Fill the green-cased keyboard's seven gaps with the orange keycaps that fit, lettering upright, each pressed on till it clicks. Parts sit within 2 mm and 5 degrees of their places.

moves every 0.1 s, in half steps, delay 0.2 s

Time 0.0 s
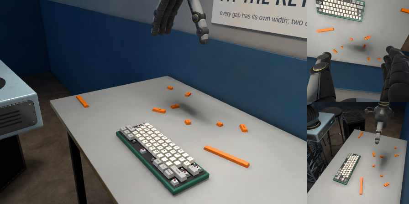C526 R522536449500600500437500578152t500408676i530590678m500590678r470590678e442409387

hold
Ri500503499r500503499
Ri500513494r500513494
Ri500520490r500520490
Ri500528483r500528483
Ri500522485r500522485
Ri500512491r500512491
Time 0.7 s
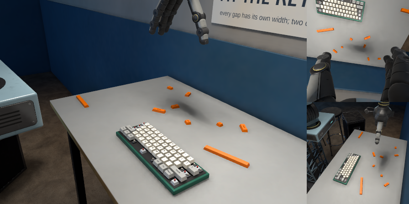C526 R521536449500600500437500578152t500408676i530605671m500590678r470605671e442409387

Ri500506495r500506495
Ri500503497r500503497
hold
R500504503500498500500t500504500i500502498m500497500r500502498
R500508510500494500500t500507500m500493500
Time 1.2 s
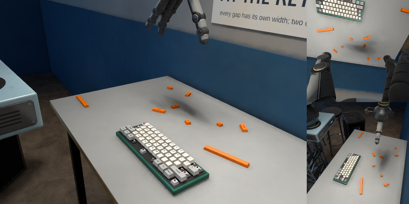C526 R521536449500600500437500578152t500407676i530623659m500590678r470623659e442409387

R499516518500488500500t500510500m500490500
R499524526500482500500t500510500m500490500
R498530534500478500500t500510499m500490499
R498536541500476500500t500508499m500490499
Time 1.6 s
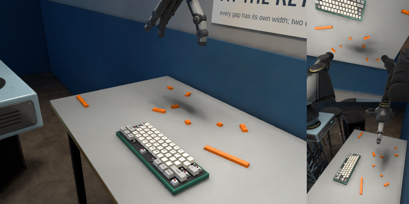C526 R521538452500600500432500573142t500416676i530622660m500581679r470622660e444410388

R497540544500472500500t500507500m500489500
R497544547502468499500t500506500m500489500
R497546550502468499500t500507500m500489500
R497546550500468500500t500507500m500489500
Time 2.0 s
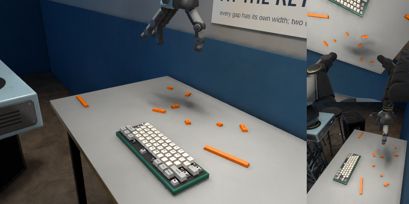C526 R521546461500600500419500559120t500425676i530622660m500568678r470622660e451414392

R498544551500468500500t500508500m500489500
R498544551502468499500t500508500m500489500
R497546550502468499500t500509499m500488497
R497546550502468499500t500509499m500488492
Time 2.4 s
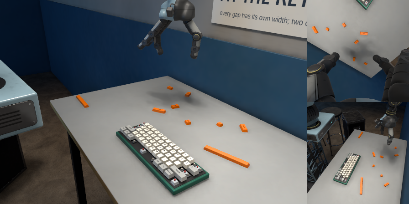C526 R520556472500600500407500538099t500433676i530622660m500555678r470622660e460419397

R497544550500468500500t500509500m500488488
R497544550500468500500t500509500m500490485
R497544550502468499500t500509500m500490489
R497546550502468499500t500510496m500490494
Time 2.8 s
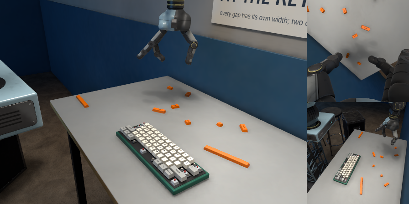C526 R520566482500600499401500514073t500443676i530622660m500539668r470622660e468427404

R497544550502468499500t500511491m500490499
R497546550500468500500t500512486m500489500
R497546550500468500500t500511485m500495500
R497546550502468499500t500510490m500495500
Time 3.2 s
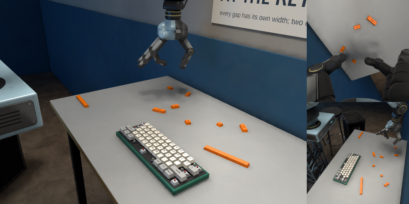C526 R519575493500600500400500490048t500456670i530622660m500527660r470622660e476435411

R498544551502468499500t500508495
R497544550502468499500t500507499
R497546550502468499500t500506501
R498546548502468499500t500506501
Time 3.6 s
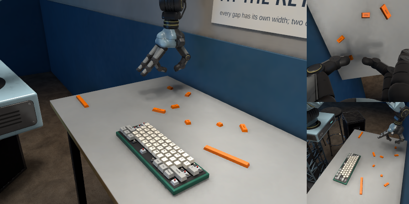C526 R519585504500600500406500467030t500468657i530622660m500521660r470622660e482445419

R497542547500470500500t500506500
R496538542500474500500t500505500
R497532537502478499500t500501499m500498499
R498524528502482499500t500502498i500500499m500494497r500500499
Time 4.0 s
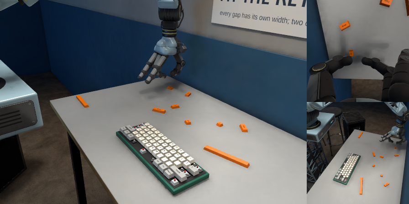C526 R518595514500600499416499446023t500474658i530622660m500520660r470622660e487455426

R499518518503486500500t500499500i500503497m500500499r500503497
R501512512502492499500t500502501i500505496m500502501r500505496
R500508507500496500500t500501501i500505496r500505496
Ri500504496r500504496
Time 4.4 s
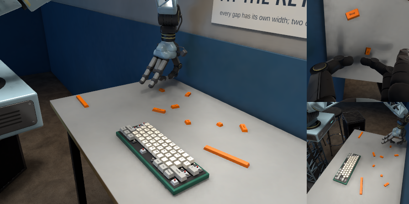C526 R518600520500600500423500436018t500476657i530620661m500518659r470620661e489462430

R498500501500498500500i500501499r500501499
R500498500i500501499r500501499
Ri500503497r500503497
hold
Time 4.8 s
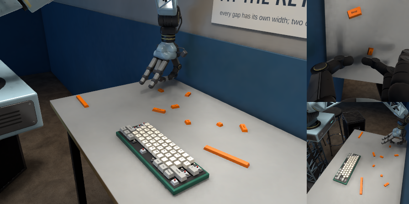C526 R518600520500600500425500434020t500477658i530622659m500520660r470622659e490463431

hold
R494504492500504500500
R487510482500508500500
R477516472500512500500
R472520466500514500500
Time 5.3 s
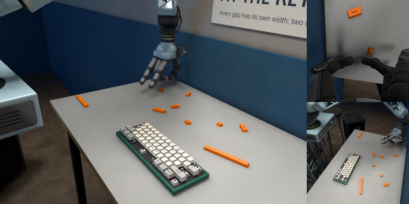C526 R517601520500600500424500435020t500477658i530622659m500520660r470622659e490463431

R472520468500514500500
R480514475500510500500
R489508485500506500500
R495506494
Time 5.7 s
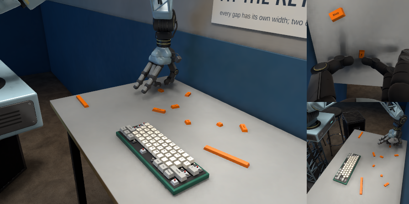C526 R512605514500600500418500443020t500477658i530622659m500520660r470622659e488459430

R496502498
R497500500
hold
hold
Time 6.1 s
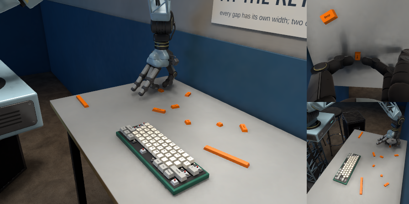C526 R510606512500600500416500445020t500477658i530622659m500520660r470622659e487458430

R500508500
R497518500
R498522501
R498518501
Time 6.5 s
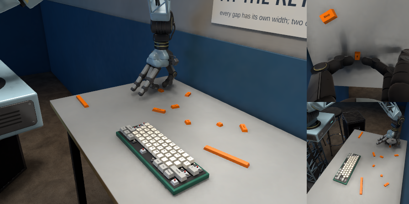C526 R510607512500600500416500445020t500477658i530622659m500520660r470622659e487459430

R500512500
R502510499
hold
hold
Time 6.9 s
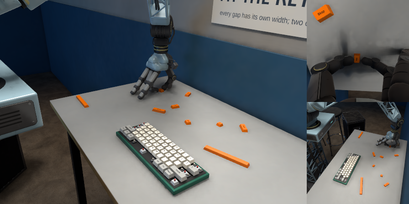C526 R510610512500600500417500445020t500477658i530622659m500520660r470622659e488461432

R503496498t500501501i500502498m500499501r500503498
R506488495t500504501m500496501
Rt500505500m500495500
R500494497t500505500i500503497m500495500
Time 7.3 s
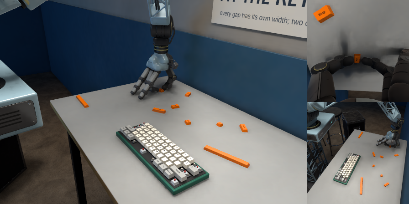C526 R510610512500600500417500445019t500478658i530622660m500520660r470623658e488461431

Rt500504500m500495500
Rt500504500m500495500
Rt500504500m500495500
Rt500500498m500498498r500500501
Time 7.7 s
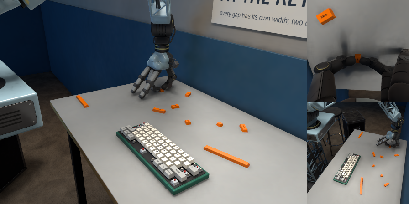C526 R511609511500600500416500445008t500483658i530621661m500514660r470625657e488460430

Rt500502497i500501499m500495496r500495504
Rt500503497i500497503m500493495r500493506
R500498500i500493505r500490509
R498486494i500492506m500493497r500493505
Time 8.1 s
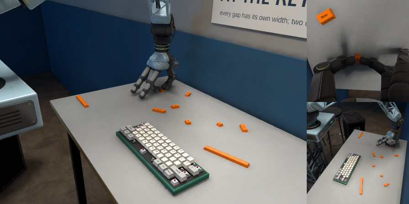C526 R511609511500600500416500445008t500482658i530620662m500513660r470621660e488460430

R497474485t500505498i500492505r500494504
R491466464i500492505r500494504
R484466440i500492505r500492505
R478466419i500492505
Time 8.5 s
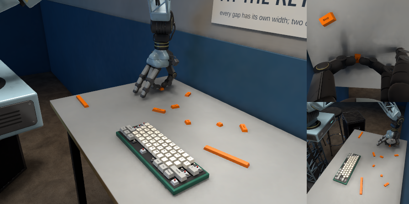C526 R510605509500600500417500445008t500482658i530610668m500513660r470611668e487457429

R472470404i500492504r500495503
R470474391t500504497r500496502
R469478384
R467480380i500496502r500497501
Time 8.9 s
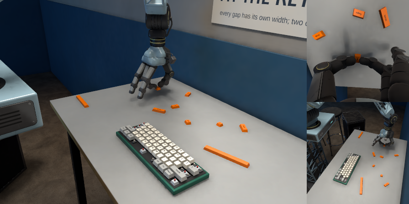C526 R505599491501600501417501445008t500483658i530600674m500513660r470604673e483445418

R467484380500502503500i500496502r500497501
R467488380r500496502
R467490380r500495502
R467494380
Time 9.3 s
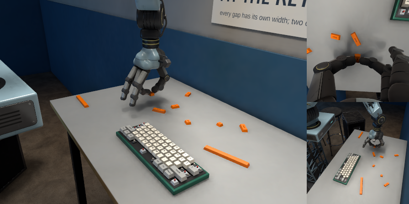C526 R498595466500600501416501446008t500483658i530596676m500513660r470599674e477433403

R467498380
R470504391
R473510406498502501500
R480516425
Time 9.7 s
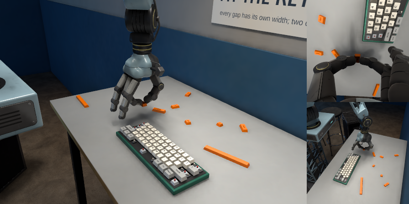C526 R491594440500600501416501446008t500483658i530595676m500513660r470595676e469424390

R484518445
R490520465
R495520484
R499514496
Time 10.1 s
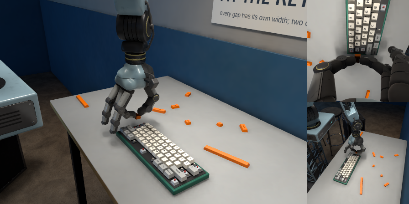C526 R487597426500600501416500446008t500483658i530595676m500513660r470595676e467421384

R500506500
R500502500
hold
R500500500
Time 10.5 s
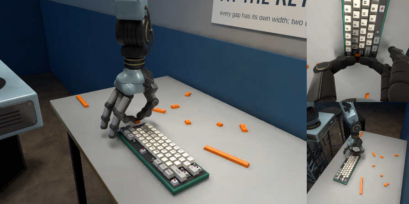C526 R486599425500600501416500446008t500483658i530595676m500513660r470595676e468423386

hold
R500500500
R506500498
R514500495
R515500497500502500500
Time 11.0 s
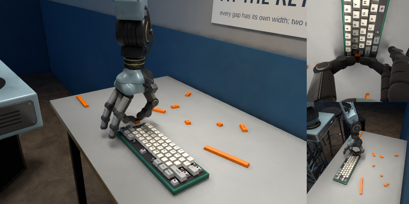C526 R486600425500600501416500446008t500483658i530595676m500513660r470595676e468423386

R513500498
R509500499
hold
hold
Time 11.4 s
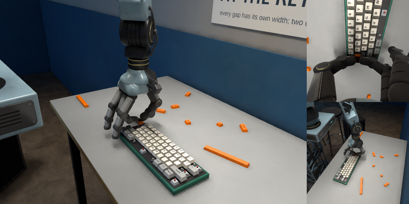C526 R489600424500600500415500447008t500483658i530595676m500513660r470595676e470423385

hold
R500502497499500498500
R500504497
R500508500
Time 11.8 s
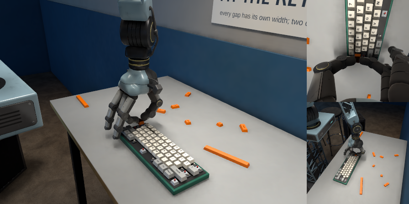C526 R490600424500600500415500447008t500483658i530595676m500513660r470595676e470423384

R500510500
R500510500
R500508500
hold
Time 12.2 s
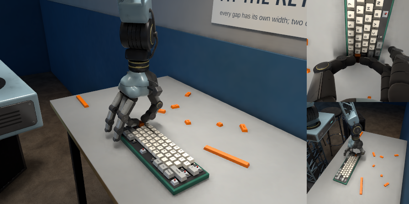C526 R490602423500600500415500447008t500483658i530595676m500513660r470595676e470424386

R500502500
hold
hold
hold
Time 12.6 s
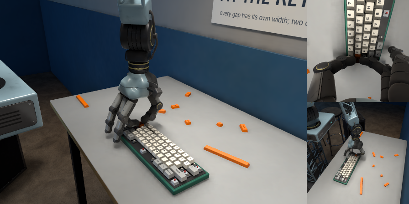C526 R490602423500600500415500447007t500483658i530595676m500513660r470595676e471425387

R500500500
R498498501
R498500501
R498502501
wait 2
